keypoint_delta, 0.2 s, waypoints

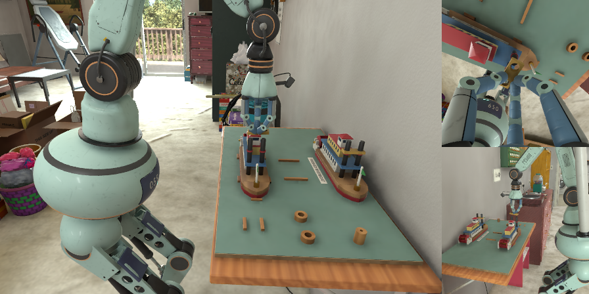R 99 267 706, 2 100 2, -13 2 -99, 7, tips 0 -23 146, 6 2 146, -5 2 147. Base. Camera 451, 1 42 91, 100 -1 0

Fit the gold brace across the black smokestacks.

R500506500498500497499500506t500511496i487494491m515492490
